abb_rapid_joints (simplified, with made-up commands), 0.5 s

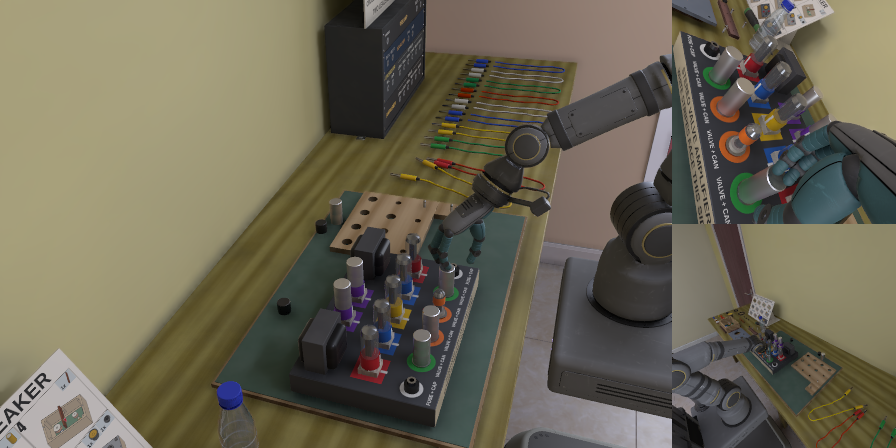R joints -19 -26 -6 144 23 28 -39, 342 116 119, 1 1 -100, 82 57 1, 29, tips 12 18 105, 18 60 105, 3 60 105. Torso joints 461. Base. Camera 194 988 781, 32 -77 -55, -94 -35 -5
MoveAbsJ [-18.8,-26.2,-5.6,144.2,22.9,28.3,-38.6], v10, fine, tool0;
g_MoveTo 29.1;
Set_thumb [12.2,18.1,104.6];
Set_index [17.8,59.6,104.8];
Set_middle [3.2,60.0,104.7];
Set_torso [460.6];
Set_base [0.0,0.0,0.0];

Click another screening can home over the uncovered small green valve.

MoveAbsJ [-19.8,-24.2,-6.6,145.2,23.9,26.1,-40.2], v20, fine, tool0;
g_MoveTo 31.2;
Set_thumb [12.3,18.6,104.6];
Set_index [17.1,62.2,106.3];
Set_middle [3.5,61.5,106.2];
Set_torso [459.3];
Set_base [-0.1,-0.1,0.0];
